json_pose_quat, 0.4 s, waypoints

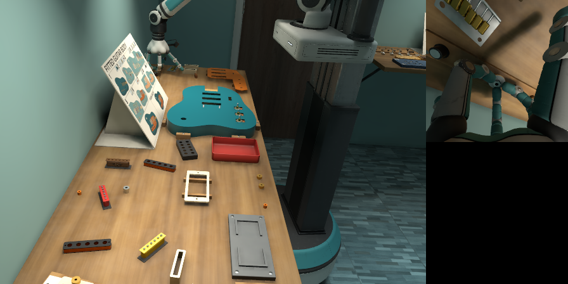R 643 -370 24, 0 0 -100, 47 88 0, 18, tips 0 -17 132, 113 -36 129, 10 14 132, -10 14 132, -113 -36 129. Base. Camera 602 1373 600, -13 -86 -49, -99 11 7
{"arm": {"position": [0.643, -0.370, 0.024], "rotation": [0.002, 0.242, 0.970, -0.001], "gripper": 0.018, "thumb": [0.000, -0.017, 0.132], "index": [0.113, -0.036, 0.129], "middle": [0.010, 0.014, 0.132], "ring": [-0.010, 0.014, 0.132], "little": [-0.113, -0.036, 0.129]}, "base": [0.000, 0.000, 0.000]}

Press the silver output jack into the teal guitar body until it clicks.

{"arm": {"position": [0.643, -0.369, 0.021], "gripper": 0.016, "thumb": [0.000, -0.015, 0.133], "middle": [0.009, 0.012, 0.133], "ring": [-0.008, 0.012, 0.133]}}
